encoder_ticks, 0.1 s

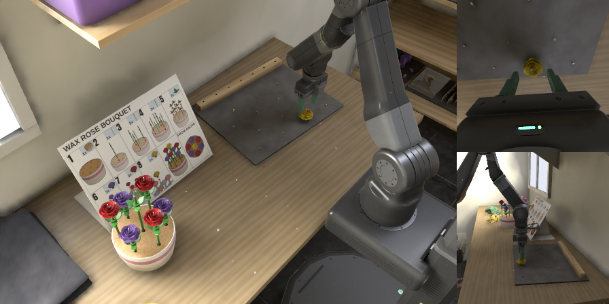R joints 17 46 96 0 38 -13, 481 -199 901, 0 0 -100, -8 -100 0, 60. Torso joints 525. Base. Camera -121 824 1988, 45 -47 -76, -72 -69 0
2245,2574,3135,2050,2480,1903,60,525,0,0,2048

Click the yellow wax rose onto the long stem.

2243,2592,3139,2050,2459,1904,60,525,0,0,2048
